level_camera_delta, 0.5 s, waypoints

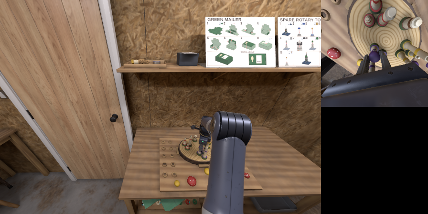R 293 631 534, 0 100 -1, 40 1 92, 32. Base. Camera 760, 0 49 87, 100 0 0

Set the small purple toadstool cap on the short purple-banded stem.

R499508500500500500468 B500500500
